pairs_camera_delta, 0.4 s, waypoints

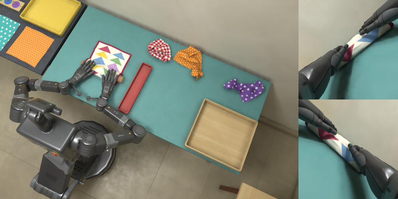R -285 -115 1738, 11 -25 96, 19 -95 -26, 30, tips 56 104 74, 26 144 97, 4 153 102, -18 145 97, -40 124 84. L -435 -181 1756, 30 -16 94, -52 80 30, 29, tips 55 -104 75, 27 -143 97, 4 -153 102, -18 -145 98, -40 -123 85. Base. Camera 1626, 1 -28 -96

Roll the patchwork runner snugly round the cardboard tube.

R: position x=+2 y=-8 z=-11 rotation rx=-0.2 ry=-0.4 rz=+0.1 grip=+1 thumb thumb_x=-1 thumb_y=+0 thumb_z=+0 index index_x=+0 index_y=+0 index_z=+0 middle middle_x=+0 middle_y=+0 middle_z=+0 ring ring_x=+0 ring_y=+0 ring_z=+0 little little_x=+0 little_y=+1 little_z=-2 | L: position x=+4 y=-9 z=-11 rotation rx=-0.2 ry=-0.2 rz=-0.4 grip=-1 thumb thumb_x=+0 thumb_y=+0 thumb_z=+0 index index_x=+0 index_y=+0 index_z=+0 middle middle_x=+0 middle_y=+0 middle_z=+0 ring ring_x=+0 ring_y=+1 ring_z=+1 little little_x=+0 little_y=+1 little_z=+1 | base forward=+0 left=+0 turn_left=+0.0
